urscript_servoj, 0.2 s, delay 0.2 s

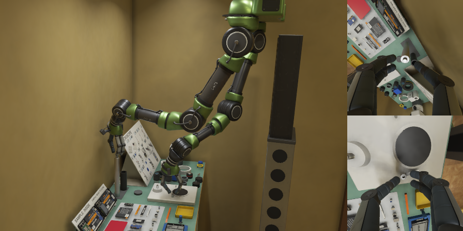R joints -55 13 58 -29 -51 -121, 371 139 838, -14 -3 -99, -97 -18 14, 21, tips 0 -19 146, 12 19 147, -12 18 146. L joints 1 22 78 20 -67 146, 652 203 1027, -4 2 -100, 87 -50 -5, 38, tips 0 28 146, 12 -27 147, -12 -27 147. Torso joints 832. Base. Camera -105 1579 1591, 31 -92 -23, -95 -32 3
servoj([-0.9571, 0.2294, 1.0077, -0.5086, -0.8881, -2.1103]) # right
rq_move(213) # right
set_thumb([0.000, -0.019, 0.146]) # right
set_index([0.012, 0.019, 0.147]) # right
set_middle([-0.012, 0.018, 0.146]) # right
servoj([0.0232, 0.3757, 1.3537, 0.3506, -1.1737, 2.5516]) # left
rq_move(178) # left
set_thumb([0.000, 0.028, 0.146]) # left
set_index([0.012, -0.027, 0.147]) # left
set_middle([-0.012, -0.027, 0.147]) # left
set_torso([0.832])
set_base([0.000, 0.000, 0.0000])

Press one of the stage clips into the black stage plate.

servoj([-1.0612, 0.1035, 1.1609, -0.6840, -0.9028, -1.9220]) # right
set_thumb([0.000, -0.020, 0.146]) # right
set_middle([-0.012, 0.018, 0.147]) # right
servoj([0.0237, 0.3780, 1.3487, 0.3512, -1.1720, 2.5504]) # left
set_base([0.000, 0.000, -0.0001])
